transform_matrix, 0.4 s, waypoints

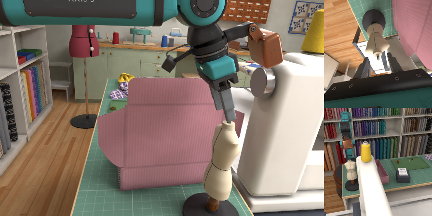R 683 1 306, 40 0 -92, 0 100 0, 51. Camera 472 -449 487, 15 92 -37, 99 -13 8
matrix: -0.917 0.000 0.398 0.683 0.001 1.000 0.002 0.001 -0.398 0.003 -0.917 0.306; gripper: 0.051

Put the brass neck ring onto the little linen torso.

matrix: -0.915 -0.005 0.404 0.624 -0.003 1.000 0.005 0.046 -0.405 0.003 -0.915 0.380; gripper: 0.041
